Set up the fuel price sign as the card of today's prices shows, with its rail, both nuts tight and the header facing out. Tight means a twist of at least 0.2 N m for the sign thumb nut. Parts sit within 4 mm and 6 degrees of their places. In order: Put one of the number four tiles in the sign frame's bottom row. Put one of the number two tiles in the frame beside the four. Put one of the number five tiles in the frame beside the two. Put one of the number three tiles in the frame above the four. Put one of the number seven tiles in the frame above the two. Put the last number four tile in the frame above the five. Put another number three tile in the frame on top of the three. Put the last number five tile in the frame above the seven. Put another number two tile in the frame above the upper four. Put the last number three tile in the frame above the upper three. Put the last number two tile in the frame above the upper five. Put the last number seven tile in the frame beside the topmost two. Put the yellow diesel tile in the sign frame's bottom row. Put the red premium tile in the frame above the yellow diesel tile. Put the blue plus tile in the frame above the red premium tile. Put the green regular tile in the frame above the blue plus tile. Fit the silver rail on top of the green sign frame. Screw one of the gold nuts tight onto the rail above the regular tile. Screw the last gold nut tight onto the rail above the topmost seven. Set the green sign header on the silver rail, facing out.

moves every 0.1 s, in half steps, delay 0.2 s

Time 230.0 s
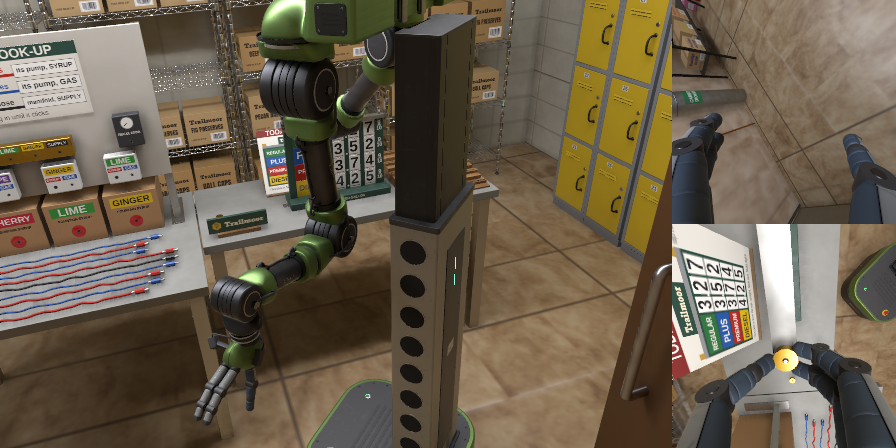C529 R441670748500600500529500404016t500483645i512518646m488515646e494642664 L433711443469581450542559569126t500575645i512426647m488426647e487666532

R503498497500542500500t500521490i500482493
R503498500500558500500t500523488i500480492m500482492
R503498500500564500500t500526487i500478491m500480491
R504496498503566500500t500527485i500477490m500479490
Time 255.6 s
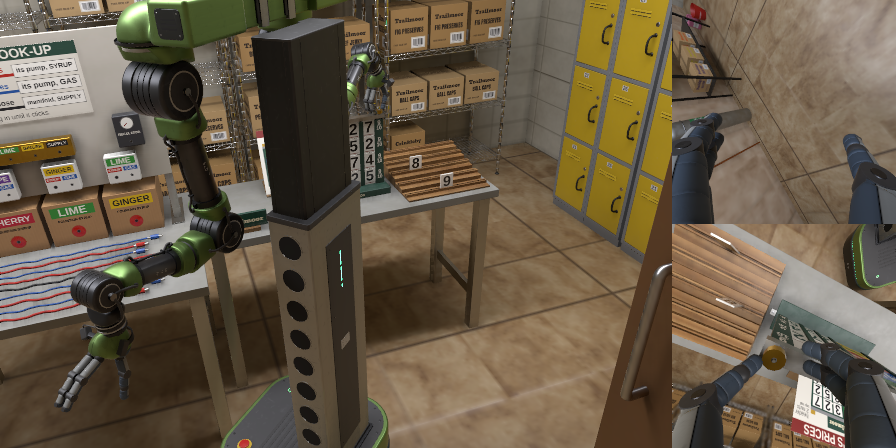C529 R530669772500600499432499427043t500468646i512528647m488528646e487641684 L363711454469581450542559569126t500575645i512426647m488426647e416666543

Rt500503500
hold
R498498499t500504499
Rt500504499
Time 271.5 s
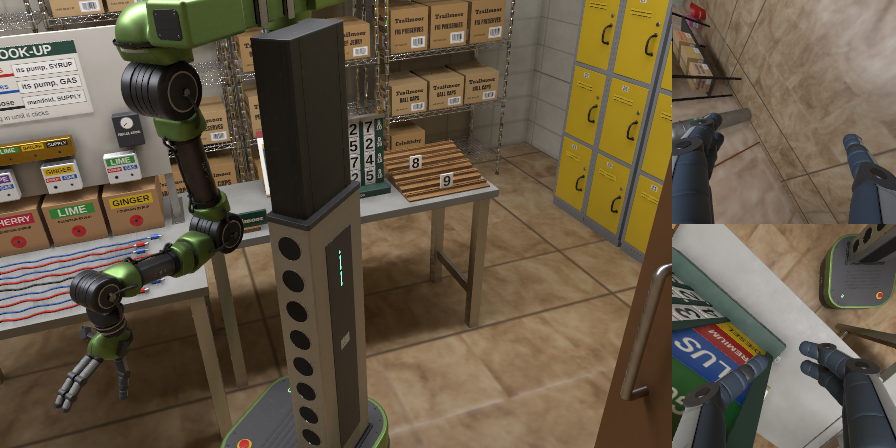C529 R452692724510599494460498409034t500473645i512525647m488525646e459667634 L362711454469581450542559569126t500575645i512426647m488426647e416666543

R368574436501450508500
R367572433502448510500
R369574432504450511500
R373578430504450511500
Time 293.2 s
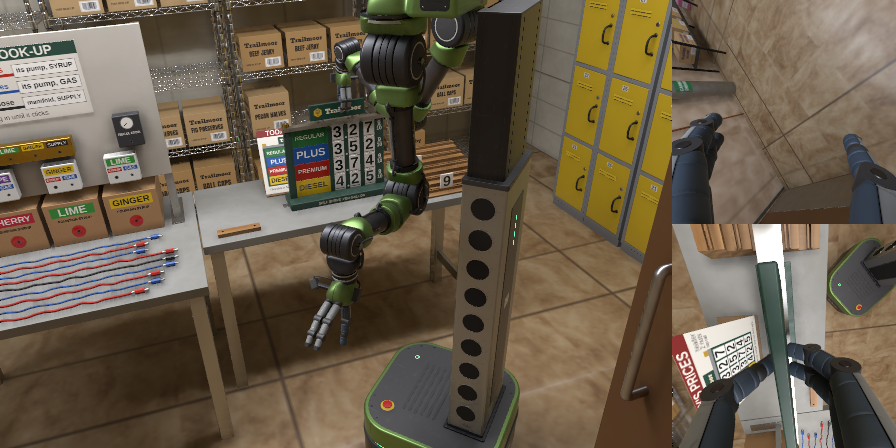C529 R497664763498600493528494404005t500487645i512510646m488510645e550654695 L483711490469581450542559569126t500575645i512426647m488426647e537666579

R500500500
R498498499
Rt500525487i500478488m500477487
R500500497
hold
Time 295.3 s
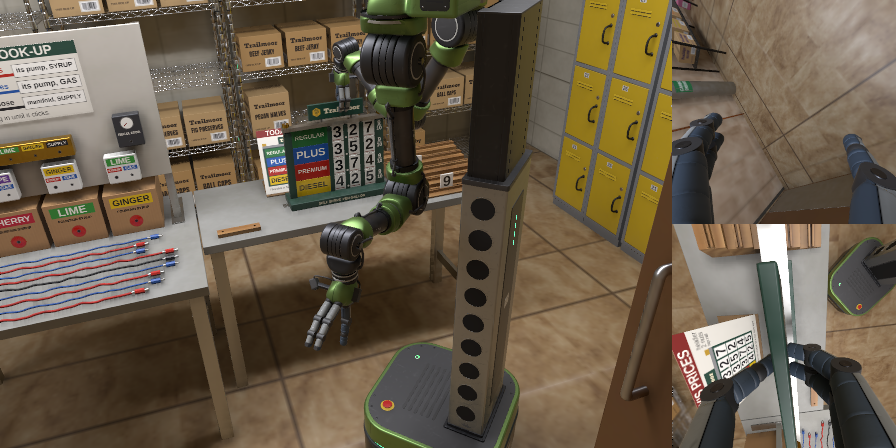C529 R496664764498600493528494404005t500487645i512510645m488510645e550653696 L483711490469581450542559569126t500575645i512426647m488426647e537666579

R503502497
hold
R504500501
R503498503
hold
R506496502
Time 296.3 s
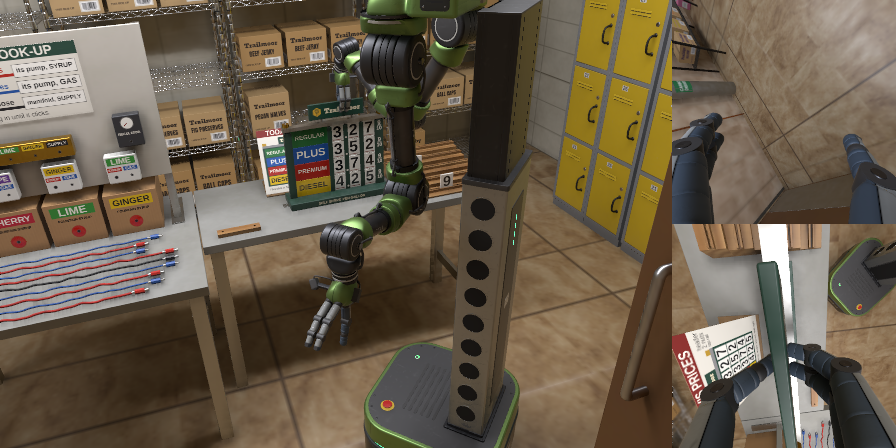C529 R496664765498600493528494404005t500487645i512510645m488510645e550653696 L483711490469581450542559569126t500575645i512426647m488426647e537666579

R504498498
R503500497
R503502497
R501502498
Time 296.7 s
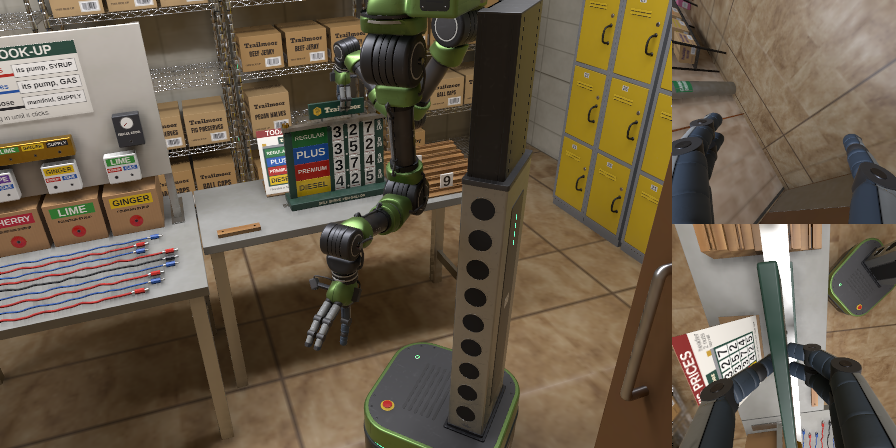C529 R497663765498600493528494404005t500487645i512510645m488510645e550653697 L483711490469581450542559569126t500575645i512426647m488426647e536666579

R501504498
R501504498
hold
R500502497
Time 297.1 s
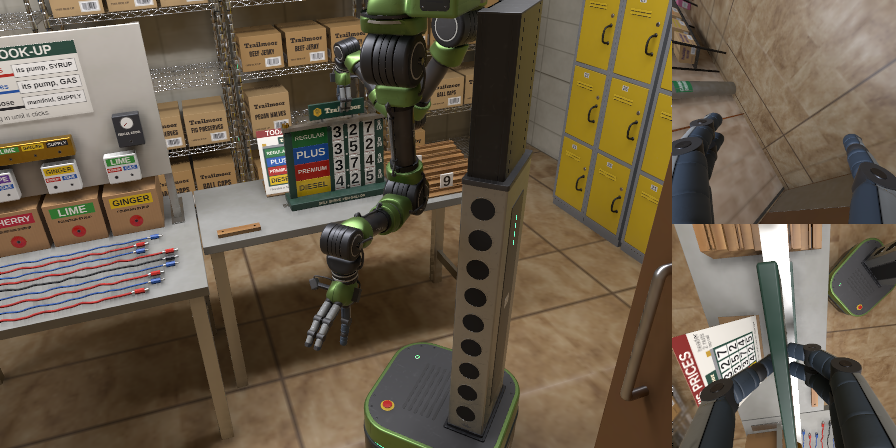C529 R497664765498600493528494404005t500487645i512510645m488510645e550653696 L483711490469581450542559569126t500575645i512426647m488426647e537666579

R503500497
R504498498
hold
R504496498
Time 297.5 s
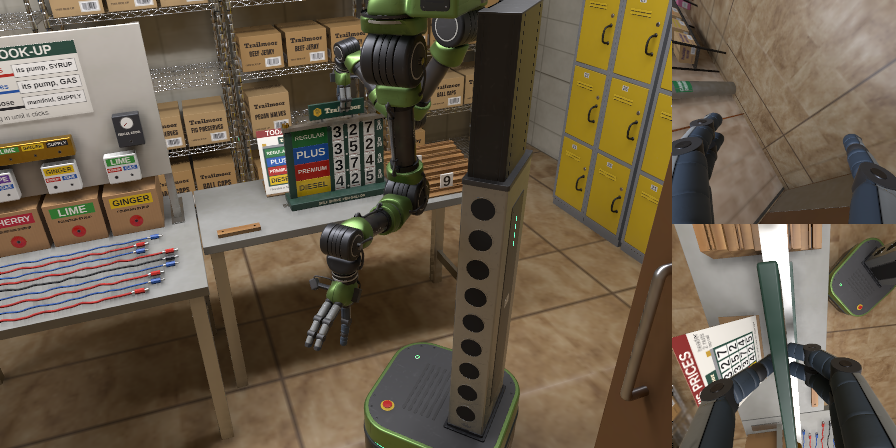C529 R497664765498600493528494404005t500487645i512510645m488510645e550653696 L483711490469581450542559569126t500575645i512426647m488426647e537666579

R504496495
R505494494
R507494495
hold
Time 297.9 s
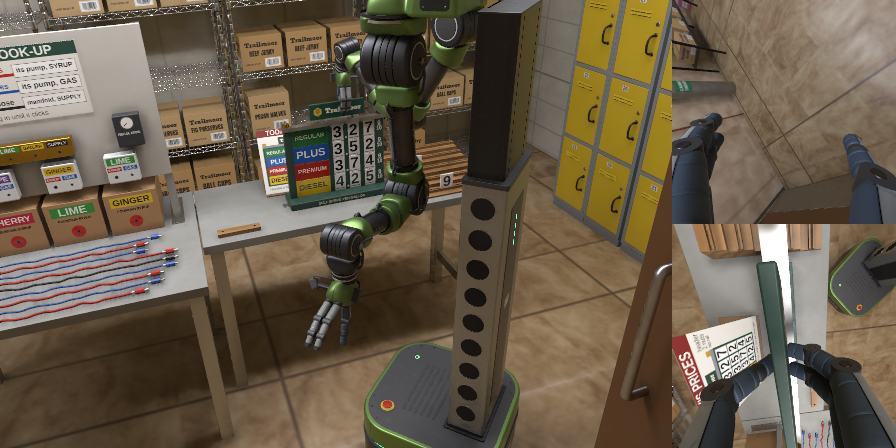C529 R497664765498600493528494404005t500487645i512510645m488510645e550654696 L483711490469581450542559569126t500575645i512426647m488426647e537666579

R504498498
R503500497
R503502497
R503502497
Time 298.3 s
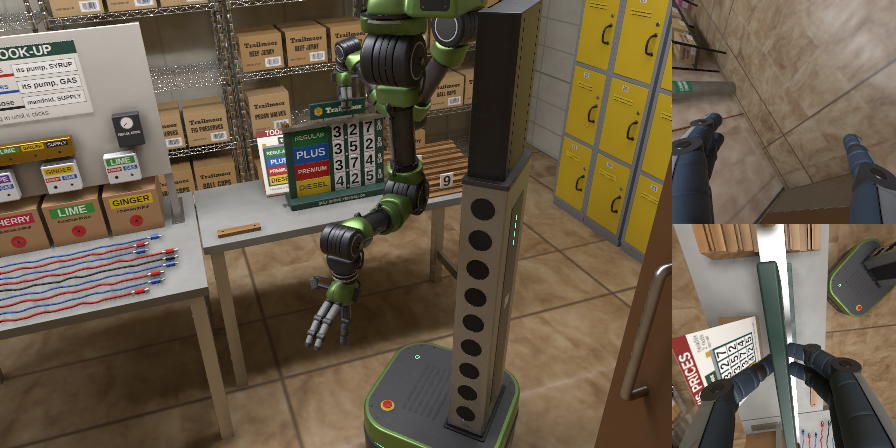C529 R498663764498600493528494404005t500487645i512510645m488510645e550654696 L483711490469581450542559569126t500575645i512426647m488426647e537666579

R501502498
R501504498i500478489
hold
R498502499
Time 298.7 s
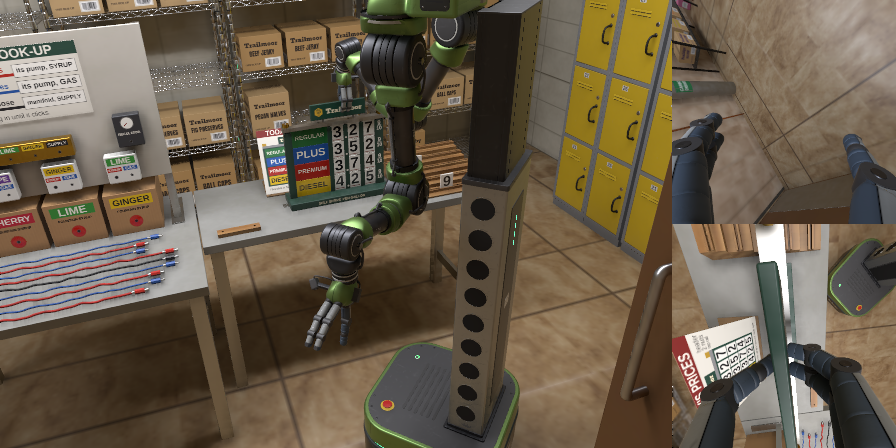C529 R498664764498600493528494404005t500487645i512510645m488510645e551654696 L483711489469581450542559569126t500575645i512426647m488426647e537666579

R498500499
R500498497
R501498496
R500496494
R501494493
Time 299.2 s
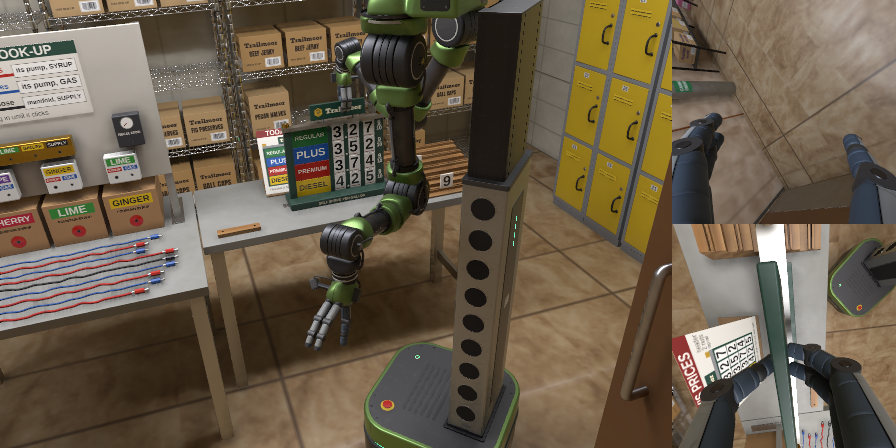C529 R497664764498600493528494404005t500487645i512510645m488510645e550654696 L483711490469581450542559569126t500575645i512426647m488426647e537666579

hold
R501494496
R501494496
R500496497
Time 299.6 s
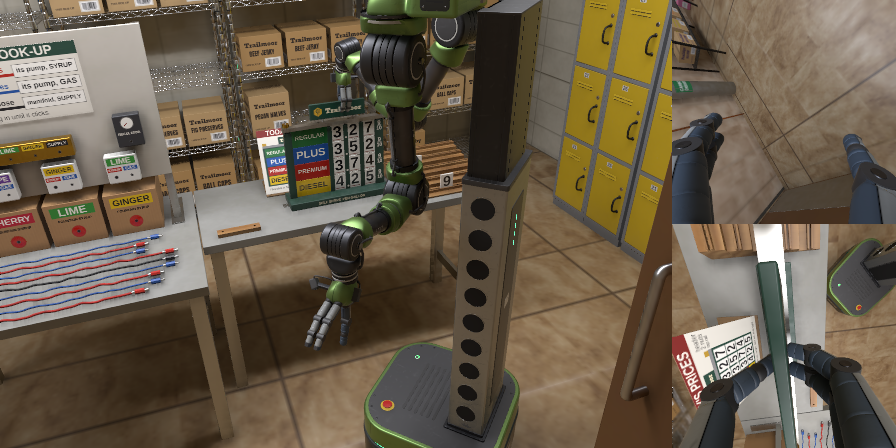C529 R497663763498600493528494404005t500487645i512510646m488510645e550654695 L483711490469581450542559569126t500575645i512426647m488426647e537666579

R501498498
R501502498
hold
R503502497
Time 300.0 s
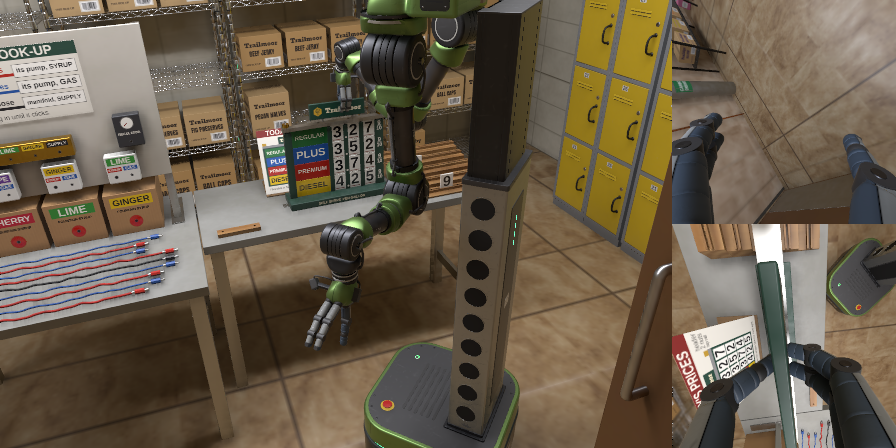C529 R497663763498600493528494404005t500487645i512510646m488510645e550654695 L483711490469581450542559569126t500575645i512426647m488426647e537666579

R503502497
R503504497
hold
R503502500
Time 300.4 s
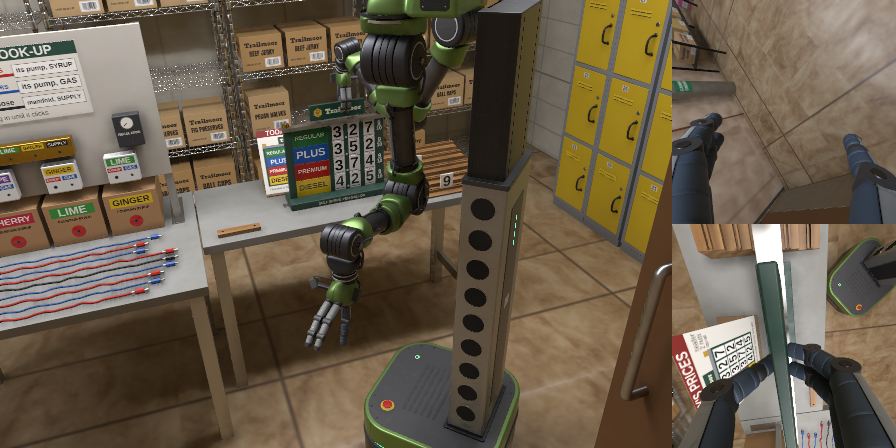C529 R497664763498600493528494404005t500487645i512510646m488510645e550654695 L483711490469581450542559569126t500575645i512426647m488426647e537666579

hold
hold
hold
hold
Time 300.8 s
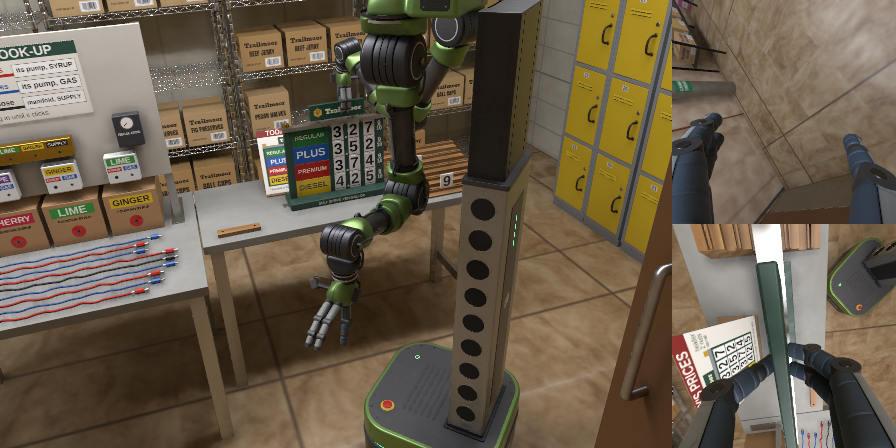C529 R497664763498600493528494404005t500487645i512510646m488510645e550654695 L483711489469581450542559569126t500575645i512426647m488426647e537666579

hold
R501500498
R501498498
hold
R501500498
R501502498
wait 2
R498500496
R497498497
R496496499
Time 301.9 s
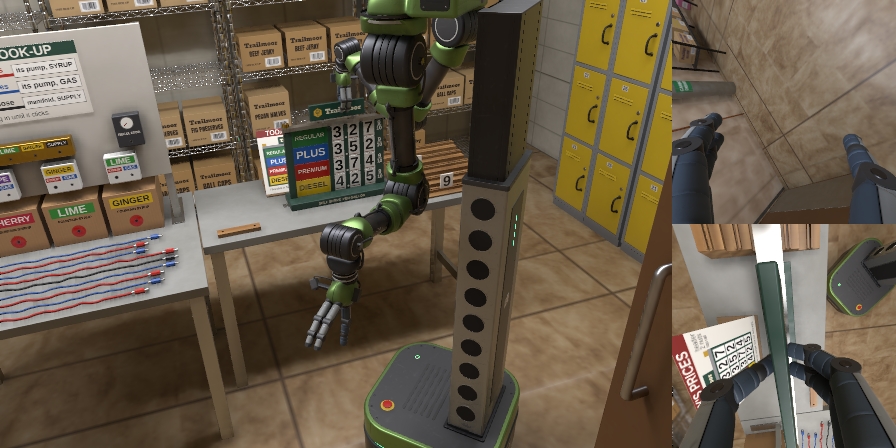C529 R497664763498600493528494404005t500487645i512510646m488510645e550654695 L483711489469581450542559569126t500575645i512426647m488426647e537666579

R497496500
R497496500
R498494499t500526486i500479490m500478488
R498494499
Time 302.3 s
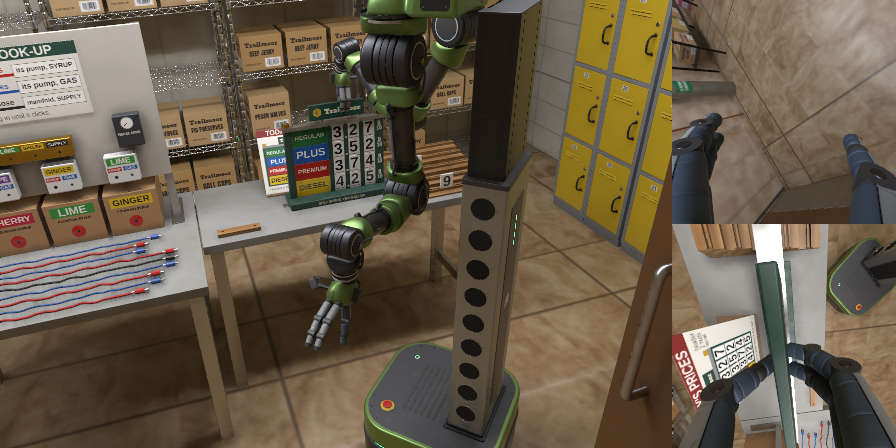C529 R496664763498600493528494404005t500487645i512510646m488510645e550654695 L483711490469581450542559569126t500575645i512426647m488426647e537666579

hold
R501498498
R501500498
R501502498
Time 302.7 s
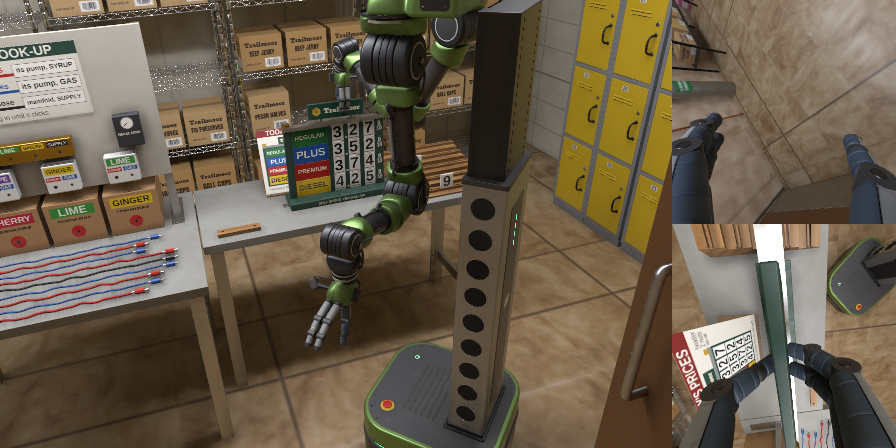C529 R496663763498600493528494404005t500488645i512510646m488510645e550654696 L483711490469581450542559569126t500575645i512426647m488426647e537666579

R501502498
R501502498
R501504498
hold
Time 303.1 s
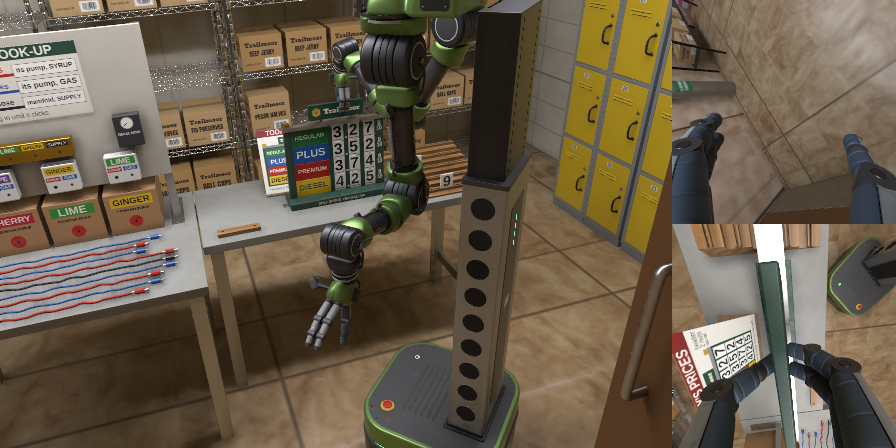C529 R496664763498600493528494404005t500488644i512510646m488510646e550654695 L483711490469581450542559569126t500575645i512426647m488426647e537666579

hold
R505492491
R509482487
R515478473
R519480466
R516488469
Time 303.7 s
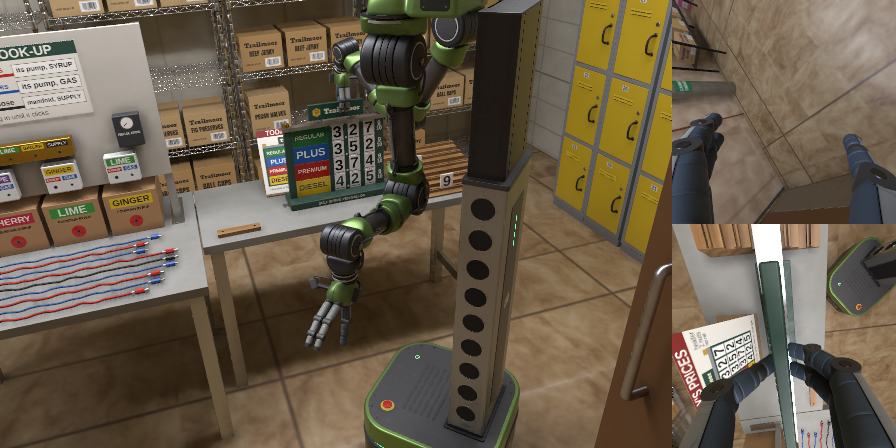C529 R496663762498600493528494404005t500488644i512510646m488510645e550654695 L483711490469581450542559569126t500575645i512426647m488426647e537666579

hold
hold
hold
hold
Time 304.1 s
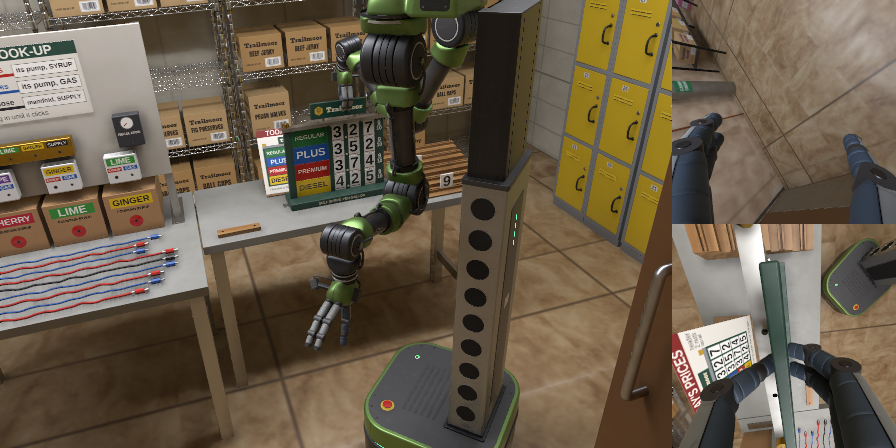C529 R498661758498600493528494404005t500488644i512510646m488510645e551655693 L483711489469581450542559569126t500575645i512426647m488426647e536666579

hold
hold
R502498501
R500498506503500500500
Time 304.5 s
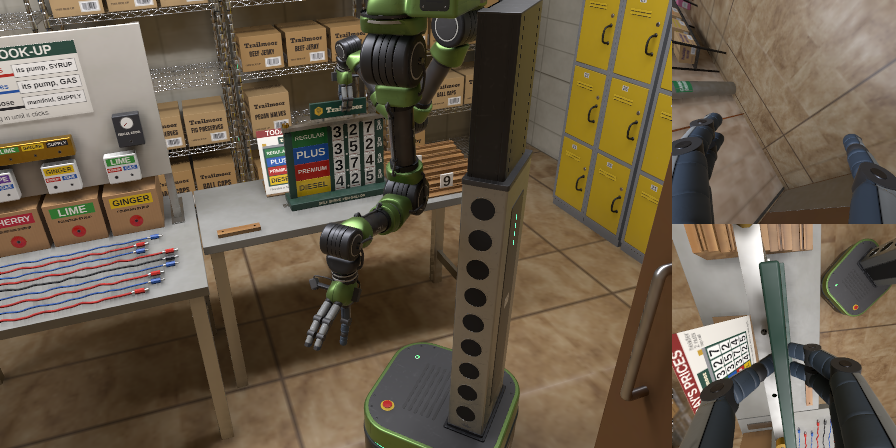C529 R498661758498600493528494404005t500488644i512510646m488510645e551655693 L483711490469581450542559569126t500575645i512426647m488426647e537666579

R498500511504500501500
R497500513506500502500
R497500513506498502500
R498500511506498502500
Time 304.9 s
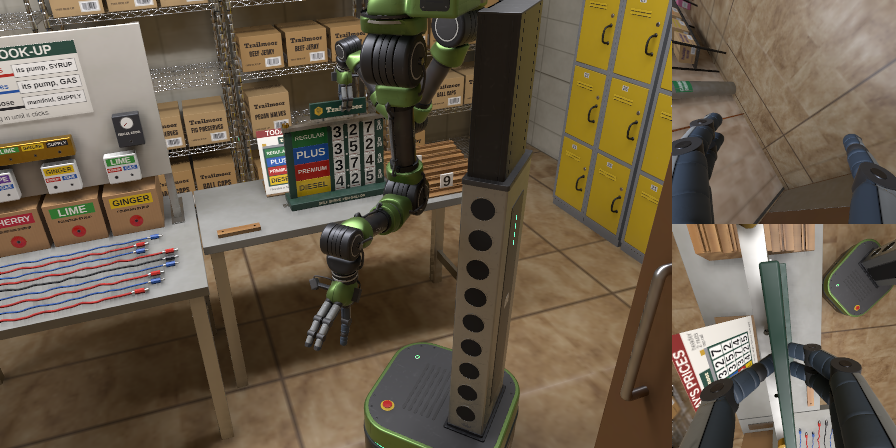C529 R498661759498600494528495404005t500488644i512510646m488510645e551655693 L483711490469581450542559569126t500575645i512426647m488426647e537666579

R498500511
R498500511504500501500
R498502511
R498504511
